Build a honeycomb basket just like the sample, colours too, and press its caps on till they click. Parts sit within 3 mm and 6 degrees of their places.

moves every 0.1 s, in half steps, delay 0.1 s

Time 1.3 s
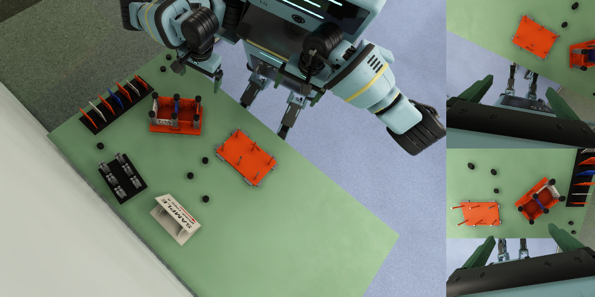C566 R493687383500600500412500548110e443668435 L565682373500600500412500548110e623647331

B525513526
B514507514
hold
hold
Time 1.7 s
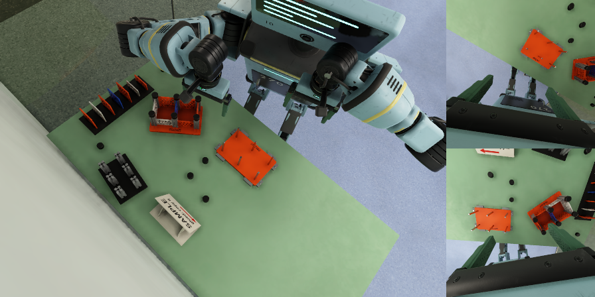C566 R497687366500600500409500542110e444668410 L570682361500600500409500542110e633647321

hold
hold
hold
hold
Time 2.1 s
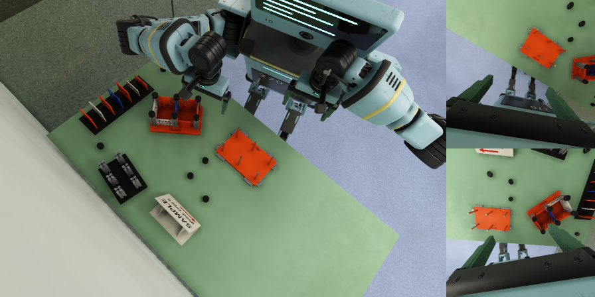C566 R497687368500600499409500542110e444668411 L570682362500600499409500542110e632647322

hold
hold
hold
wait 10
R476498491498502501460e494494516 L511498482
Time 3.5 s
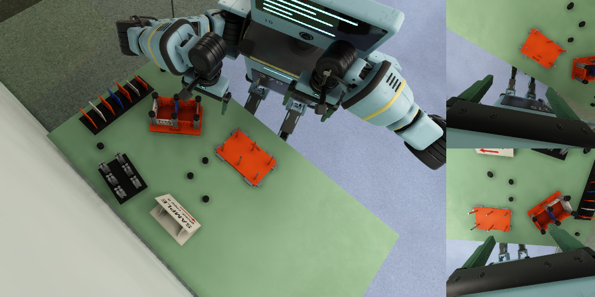C566 R497687367500600500409500542110e444668410 L570682362500600499409500542110e633647321

R450498482498506501460e488482536 L524498462
R426498473496510502460e486474551 L538498440
R407498466495512503460e489472552 L550498424
R396498462495514504465e492472548 L558498416e584522505
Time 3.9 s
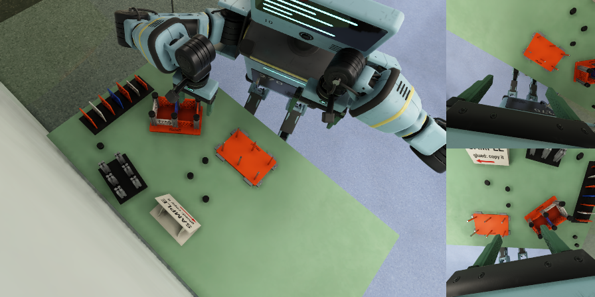C566 R484686363499600498412500547066e441664420 L576682352500600500409500542110e644653319

R394498461495514504500e497474537 L558498416e583518512
R396500462495514503500e499488521 L559500418e576518516
R395502463495514504500e496502506 L560502417e571518520
R394502461494512505500e498506496 L561500418e563522517
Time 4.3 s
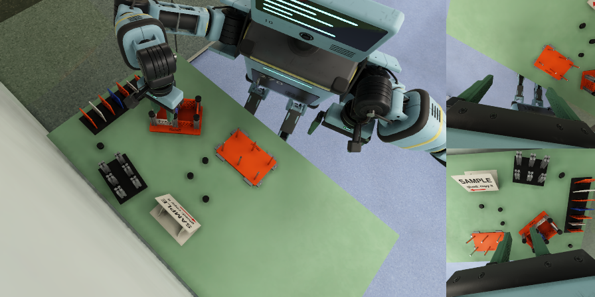C566 R464686356497600495417500555038e441660425 L588681336500600500409500542110e658656322

R396506460494512505500e501508488 L562504420e552530511
R396516462495514504500e503510483 L563512422e551526516
R398526461496514506500e503512479 L564522424e552520522
R403540463496514506500e502516477 L564534428e547528520
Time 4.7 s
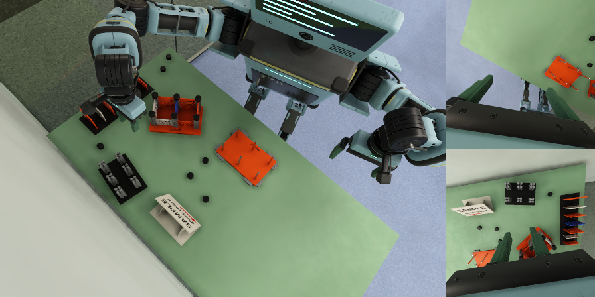C566 R438688346494599492423501564038e441663422 L603683316500600500409500542110e673663327

R411552466494512505500 L559546433e543538515
R422570470495512504500 L552560441e537542514
R433582474496514506500 L545572450e534536515
R446596479496514506500 L537584461
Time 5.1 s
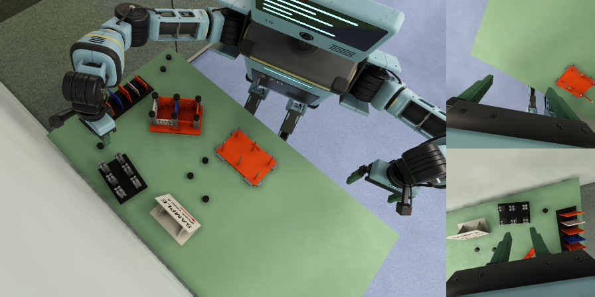C566 R419701340490599490430500572038e441668417 L616695302500600500409500542110e682671330

R459602484494512505500 L529590471
R473606489495512504500 L520594482
R484602494495512504500 L513590490
R494580496497508504500 L506570495
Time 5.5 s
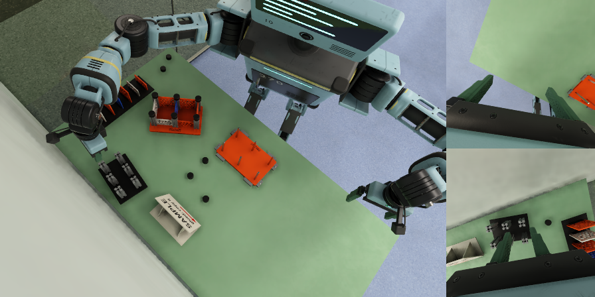C566 R411720337485598488437500578038e440676417 L621712297500600500409500542110e686678332

R499552498 L502546499
R502526499 L500524500
R500510500
R500502500
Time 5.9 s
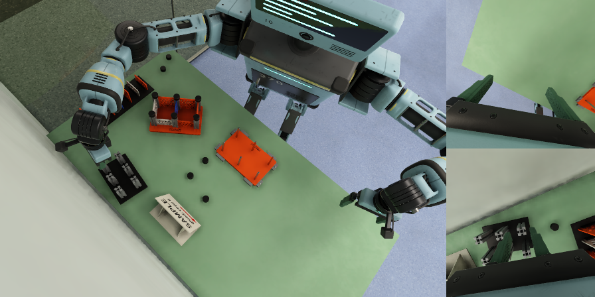C566 R410733336483598488440500580038e439681417 L622723296500600500409500542110e688681334

hold
hold
hold
hold
R497512499
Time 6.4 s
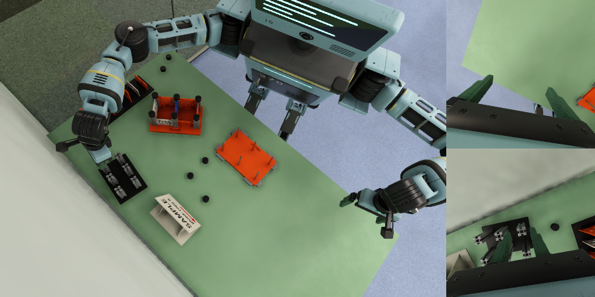C566 R410733336483598488440500580038e439681417 L622723296500600500409500542110e688681334

R497528499
R497542499
R500546500
R500540500
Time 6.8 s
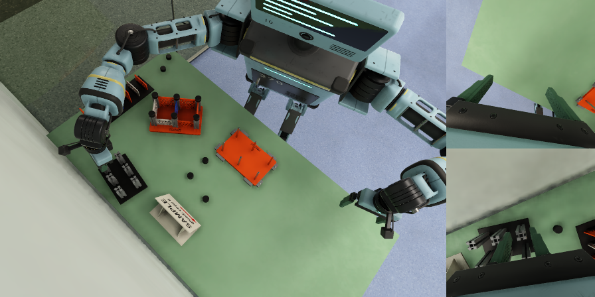C566 R410741336484598488440500580038e439685417 L622723296500600500409500542110e688681334

R500530500
R500516500
hold
hold
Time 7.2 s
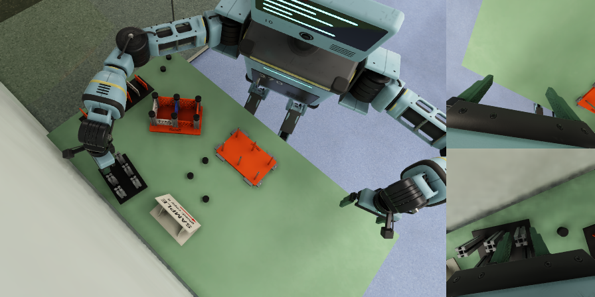C566 R410745336483598488440500580038e439687417 L622723296500600500409500542110e688681334

hold
R500498500500500500462
hold
R500500500
hold
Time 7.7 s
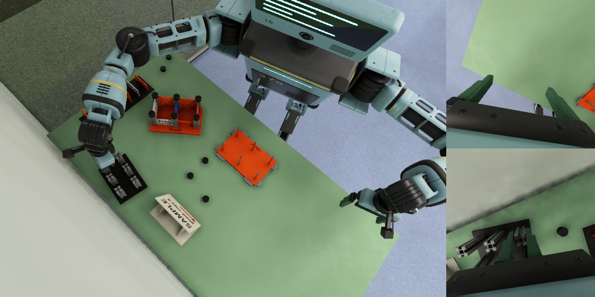C566 R410745336483598488440500580020e439686417 L622723296500600500409500542110e688681334

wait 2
R500490500
R500470500
R506444499500498500500
R518422500
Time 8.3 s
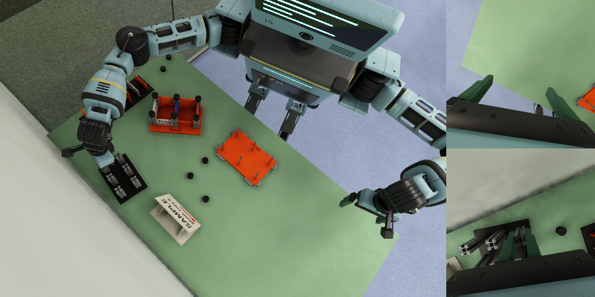C566 R410740336483598488439500580019e439684417 L622723296500600500409500542110e688681334

R537414503500496500500
R562426504
R582446506500496500500
R594464507500496500500
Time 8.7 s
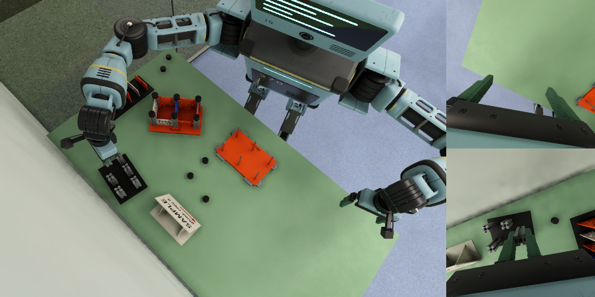C566 R420724337483598487437500578019e438678420 L622723296500600500409500542110e688681334

R600480506499496498500
R603490507501496497500
R605498508501496497500e506488493
R605500508499496498500
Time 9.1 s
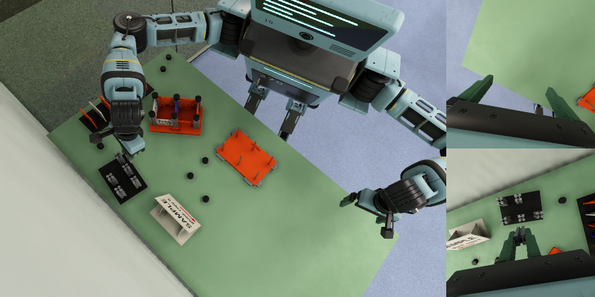C566 R442720339484598486435500576019e438675421 L622723296500600500409500542110e688681334

R605500508500496500500
R605500506502494499500
R603502507
R604502509501496497500
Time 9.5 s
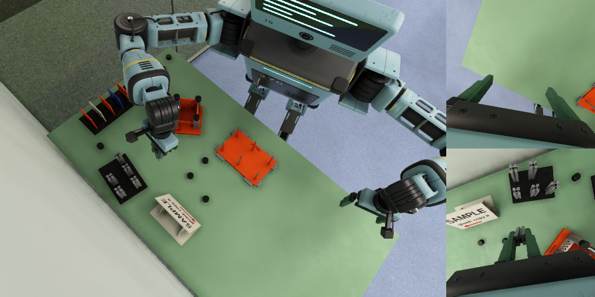C566 R465720340484598486432500574019e440674416 L622723296500600500409500542110e688682334

R604500509499496498500e522482461
R603500507500496500500e525482455
R603498507500496500500e531488448
R605500506499496498500e535490446
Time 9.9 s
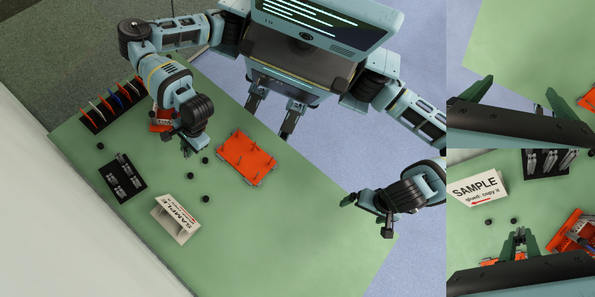C566 R488720342485598485430500572019e446671406 L622723296500600500409500542110e688681334

R603500507501494497500e542488443
R604498509e546482443
R604500509500496500500
R601502508500496500500
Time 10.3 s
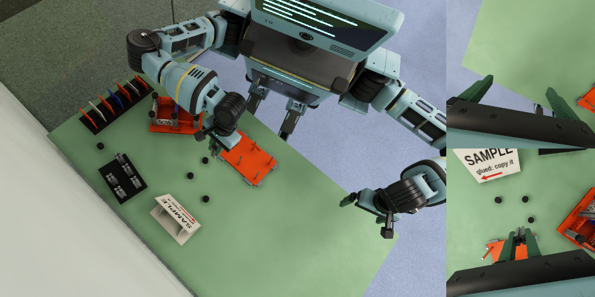C566 R511720344486598485428500570019e456667393 L622723296500600500409500542110e688681334

R587502508500496500500
R564500505
R538502502
hold
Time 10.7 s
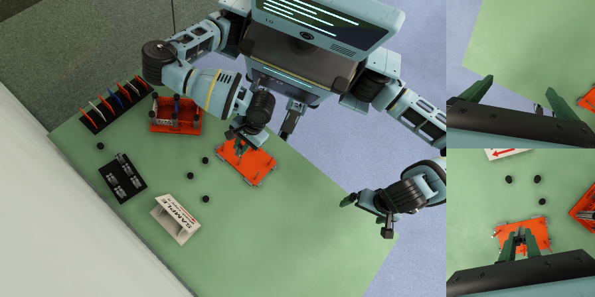C566 R528720345485598485427500568019e466666384 L622723296500600500409500542110e688681334

R502502499
hold
hold
hold
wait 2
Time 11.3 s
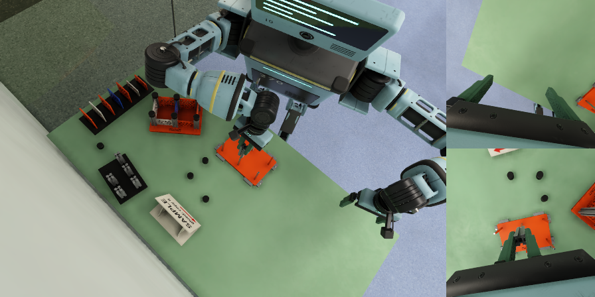C566 R529720345486598485427500568019e466666384 L622723296500600500409500542110e688681334

R500516500
R501528497500502500500
R501526497
R502518499
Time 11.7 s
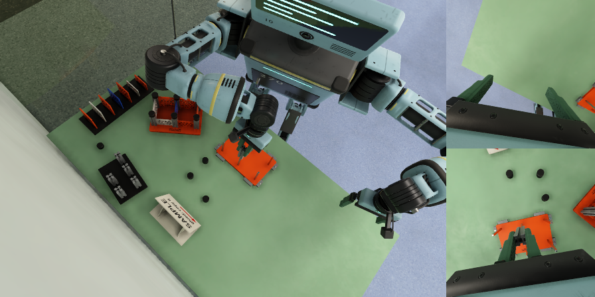C566 R529724345485598485427500569019e466668383 L622723296500600500409500542110e688681334

R501524502
R500532500
R500542500
R501550502
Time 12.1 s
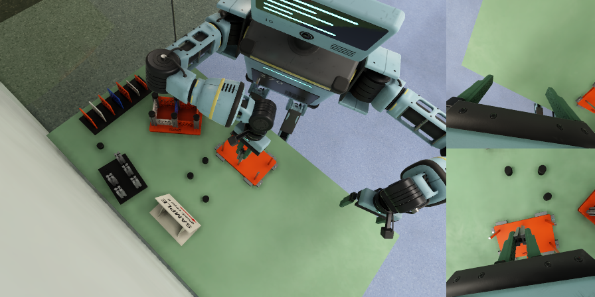C566 R529732345485598485427500569019e466673382 L622723296500600500409500542110e688681334

R501554502e502522495
R501552502
R500544500
R501534502
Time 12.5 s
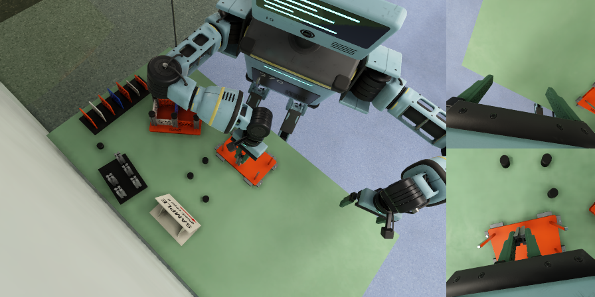C566 R529743345485598485427500569019e466678381 L622724296500600500409500542110e688680334

R501516502
hold
hold
R501502502502500499519
hold
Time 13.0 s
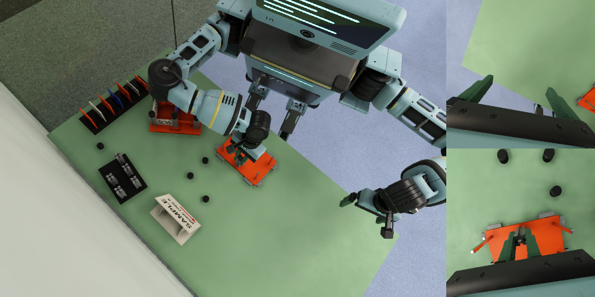C566 R529745345485598485427500569019e466679381 L622723296500600500409500542110e688680334

R500500500
hold
R499496498
R499478498
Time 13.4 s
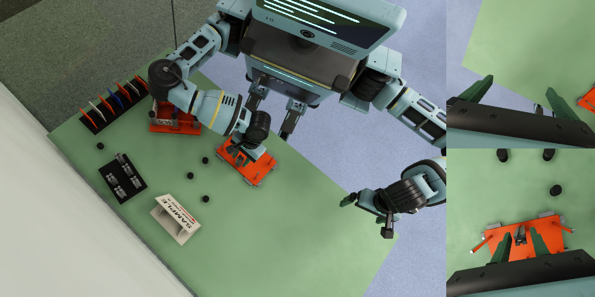C566 R529745345486598485427500569038e466679381 L622723296500600500409500542110e688680334

R495456498
R472440493502502499500
R446436488505504496500
R418452481505506496500
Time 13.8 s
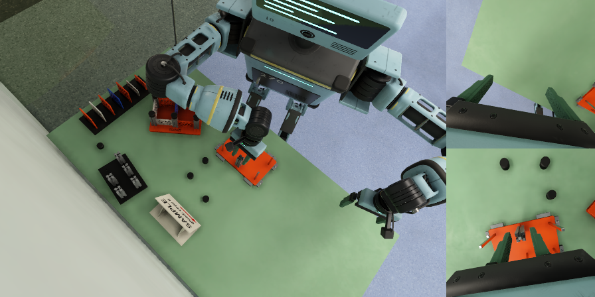C566 R527737344486598486428499569038e465675383 L622723296500600500409500542110e688680334

R403476477505506496500
R396490476505506496500
R396498476505506496500
R396502476505506496500
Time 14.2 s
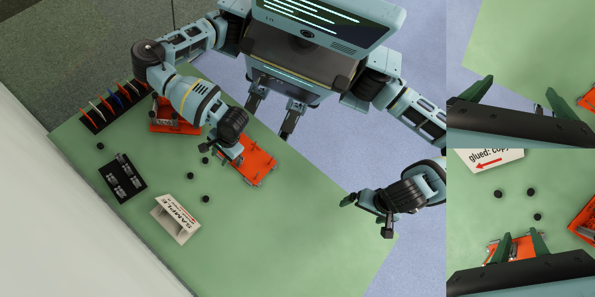C566 R507729340489599490431500572038e453674394 L622723296500600500409500542110e688680334

R396502476505504496500e473504537
R396500476505504496500
R399500477505506496500
R399502477505506496500
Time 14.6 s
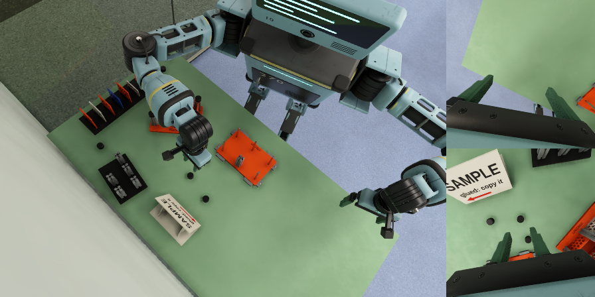C566 R481729334494600495434500575038e446677404 L622723296500600500409500542110e688680334

R396502476503506496500
R396502476503506496500
R398504475505506496500
R400510474505506496500
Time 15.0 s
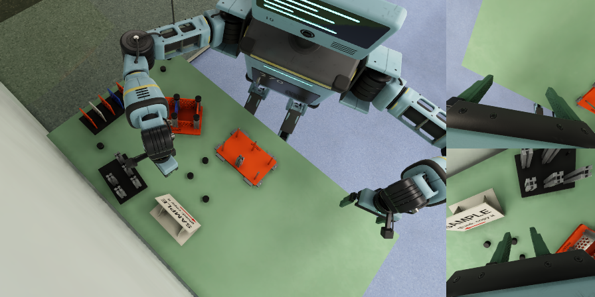C566 R458730328498600498437500578038e445679404 L622723296500600500409500542110e688680334

R406518478503504496500
R431524484
R460526490500502500500
R484518494
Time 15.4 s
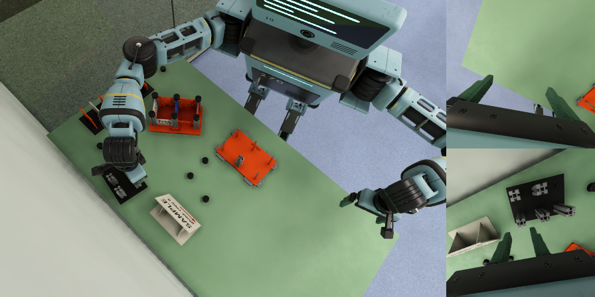C566 R441733324501600500439500579038e447681401 L622723296500600500409500542110e688680334

R496508497
hold
hold
hold
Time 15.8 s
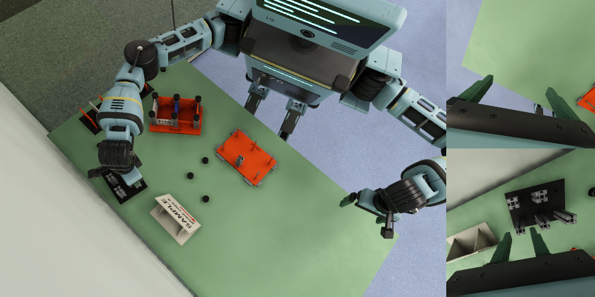C566 R439736324500600500440500580038e448682400 L622723296500600500409500542110e688680334

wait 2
R502520499
R501540497
R500546500
R500538500
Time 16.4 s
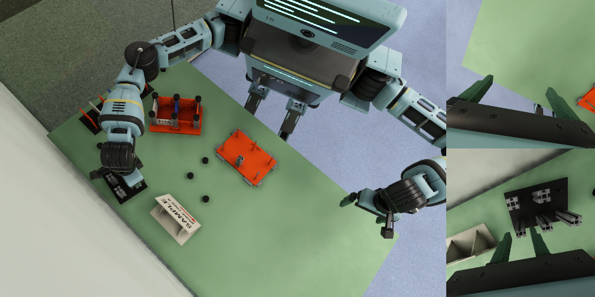C566 R439741324500600500440500580038e448686400 L622723296500600500409500542110e688680334

R501524502
R500508500
hold
hold
R500500500500498500462
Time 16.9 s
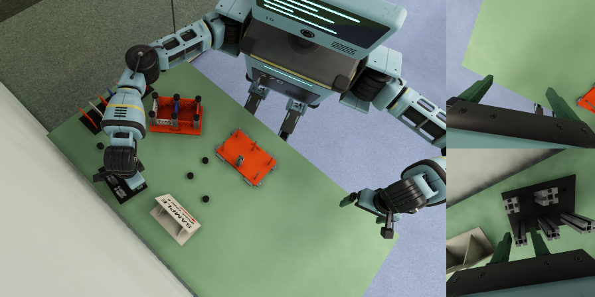C566 R439746324500600500440500580038e448687400 L622723296500600500409500542110e688680334

hold
hold
hold
hold
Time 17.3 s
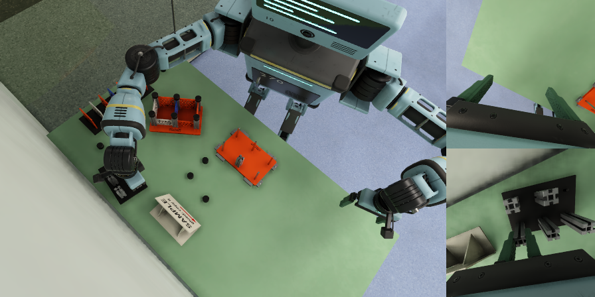C566 R439746324500600500439500579020e448687400 L622723296500600500409500542110e688680334

hold
R500488500
R500466500
R511440499e500464500
R531422501
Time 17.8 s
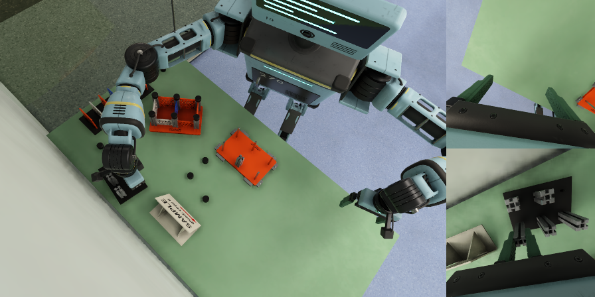C566 R440741324500600500439500579020e448686400 L622723296500600500409500542110e688680334

R559422503
R582436506
R596454508500498500500
R603468507500494500500
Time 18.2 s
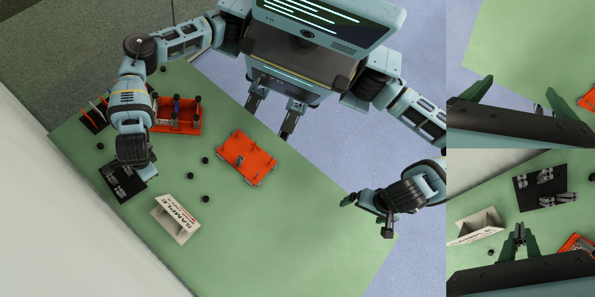C566 R457724325500600499439500579020e448676401 L622723296500600500409500542110e688680334

R607480507502494499500
R609486507502494499500
R609490507500494500500
R610494508499494498500e524486471
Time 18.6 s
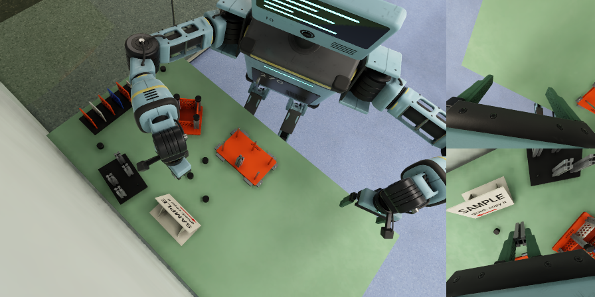C566 R478721326499600500435499576020e450674398 L622723296500600500409500542110e688680334

R608498509499494498500
R608500509500494500500
R609500507500494500500
R609500507502494499500
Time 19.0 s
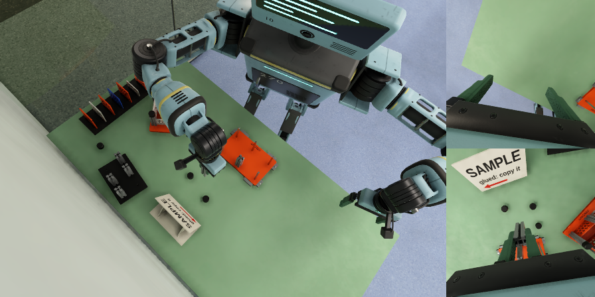C566 R502721328499600500432500573020e456672392 L622723296500600500409500542110e688680334

R610502508501494497500
R610502508499494498500e553490458
R608504509500494500500e558488460
R607504507500494500500
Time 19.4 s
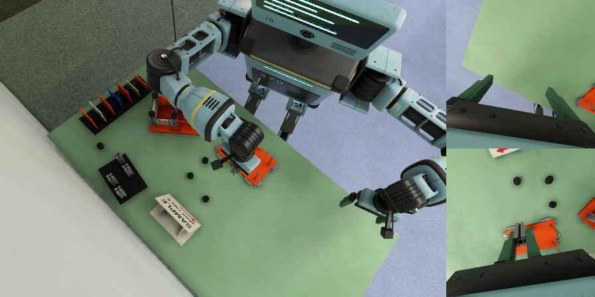C566 R529721330499600500428499570020e470670380 L622723296500600500409500542110e688680334

R593508505
R569510505499498498500
R539508504
R516506501
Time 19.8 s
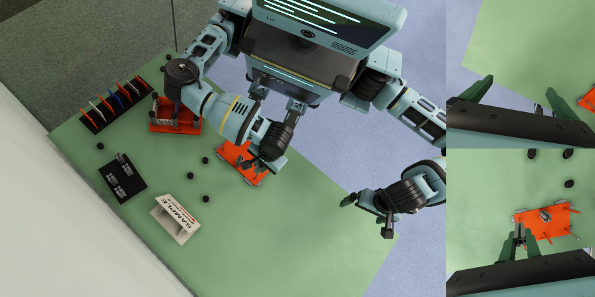C566 R544723331500600500427500568020e480670374 L622723296500600500409500542110e688680334

hold
hold
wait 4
R499506503
R499510503
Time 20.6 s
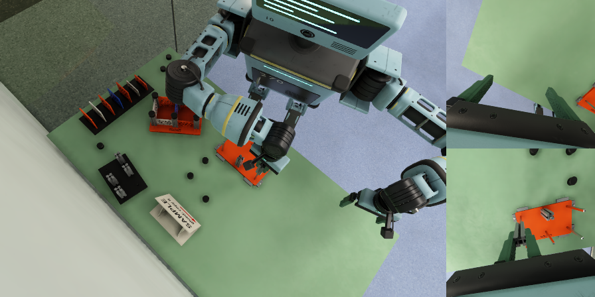C566 R545724331500600500427500568020e481671374 L622723296500600500409500542110e688680334

R501512502
R500514500
R500524500
R500534500
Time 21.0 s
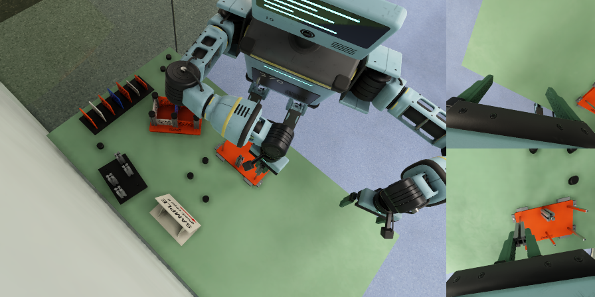C566 R545726332500600500427500568020e480672374 L622723296500600500409500542110e688680334

R500544500
R501550502
R501552502
R501552502
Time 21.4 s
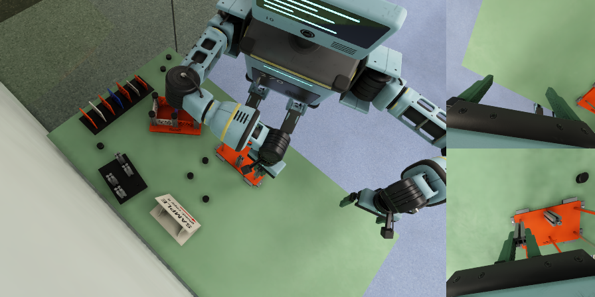C566 R545737332500600500427500568020e480679373 L622723296500600500409500542110e688680334

R501544502
R501532502
R501518502
hold
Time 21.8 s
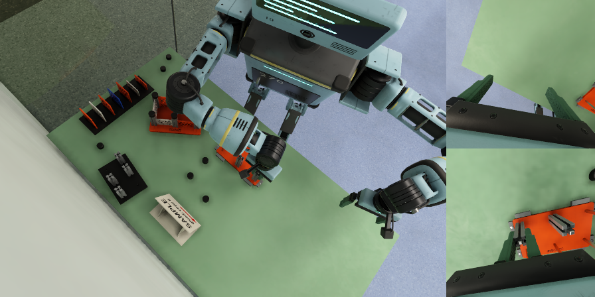C566 R545745332500600500427500568020e480682372 L622723296500600500409500542110e688680334

hold
R501500502500498500518
hold
hold
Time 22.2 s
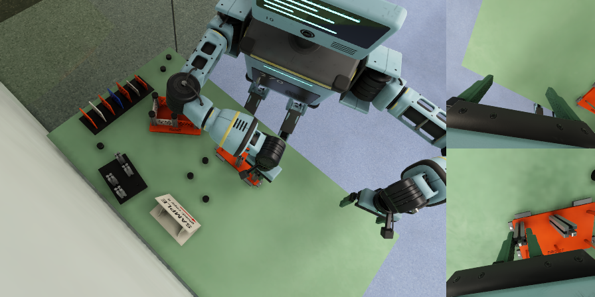C566 R545746332500600500426500568031e480683372 L622723296500600500409500542110e688680334

R500500500
R500496500
R500478500
R495456498500502500500e497470504
R469440495498502501500e482460513
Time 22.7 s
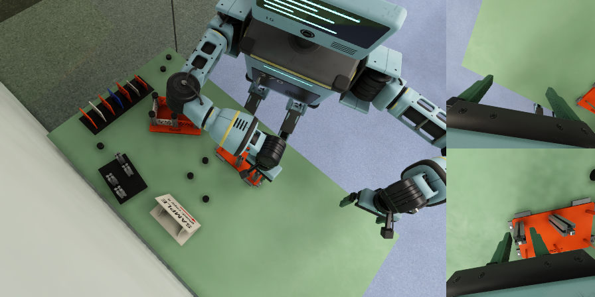C566 R545742332500600500427500568038e480680373 L622723296500600500409500542110e688680334

R440436490497504504500
R414450487497504504500
R399470483497504504500
R393486484497504504500
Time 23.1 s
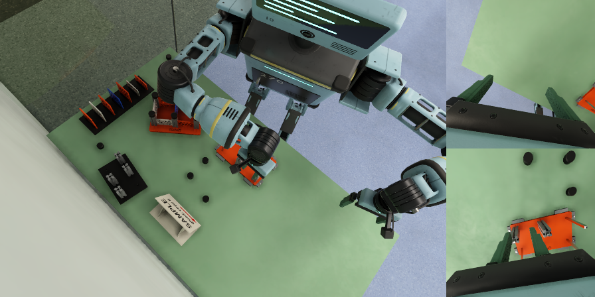C566 R533731330498600498428500570038e473674377 L622723296500600500409500542110e688680334

R393494484496504506500
R391498484496506506500
R390500483495506504500
R392500482495504504500e462500537
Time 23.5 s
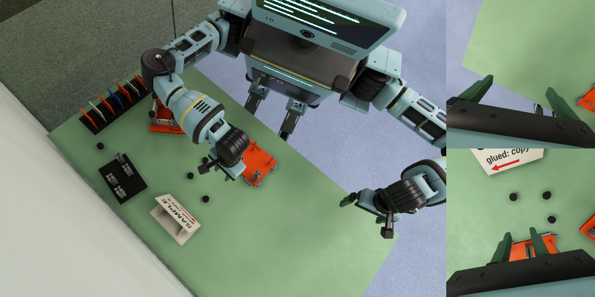C566 R506729326494600495431500573038e458674389 L622723296500600500409500542110e688680334

R392500482497504504500e468498535
R393500484497504504500e471498533
R391502484496504506500e473504532
R391498484496504506500
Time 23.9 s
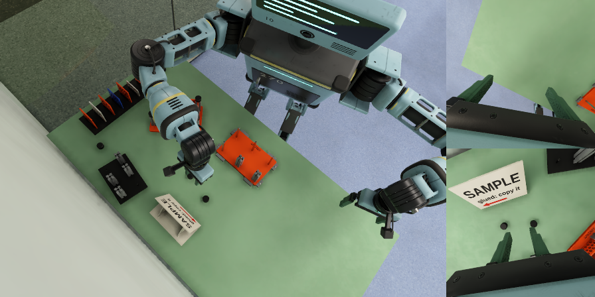C566 R483729322492599492433500575038e452674396 L622723296500600500409500542110e688680334

R393502484498506505500
R393500484495506504500
R391500484495504504500
R391502484496504506500
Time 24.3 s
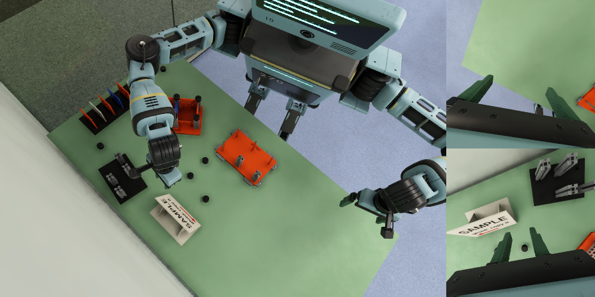C566 R458729319488599490436500577038e449676400 L622723296500600500409500542110e688680334

R393506484496504506500
R395510483496504506500
R400516485495504504500
R426522488
